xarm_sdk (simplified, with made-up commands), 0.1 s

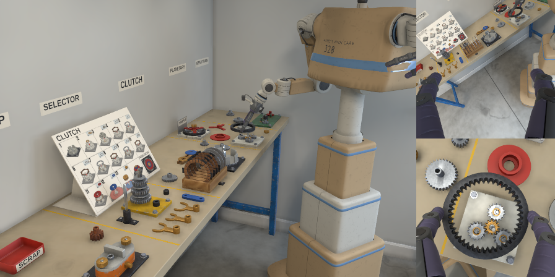R 271 -429 953, 40 -29 -87, -60 -80 -1, 121, tips 0 -69 147, 0 68 147. L 248 386 1342, 36 -77 -53, -92 -21 -32, 126, tips 0 75 146, 0 -74 147. Base. Camera 1275 1130 1511, -43 -84 -32, -89 46 0
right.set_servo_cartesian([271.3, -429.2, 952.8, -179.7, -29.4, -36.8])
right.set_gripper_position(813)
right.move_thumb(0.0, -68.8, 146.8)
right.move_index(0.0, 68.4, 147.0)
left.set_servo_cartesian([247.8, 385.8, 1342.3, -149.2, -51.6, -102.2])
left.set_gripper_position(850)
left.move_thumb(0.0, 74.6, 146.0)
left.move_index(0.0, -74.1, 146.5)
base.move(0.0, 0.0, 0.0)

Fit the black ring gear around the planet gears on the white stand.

right.set_servo_cartesian([243.6, -424.9, 933.2, -179.7, -29.4, -39.0])
right.set_gripper_position(712)
right.move_thumb(0.0, -33.3, 149.9)
right.move_index(0.0, 12.4, 146.0)
left.set_servo_cartesian([246.7, 386.3, 1342.3, -149.2, -51.5, -102.3])
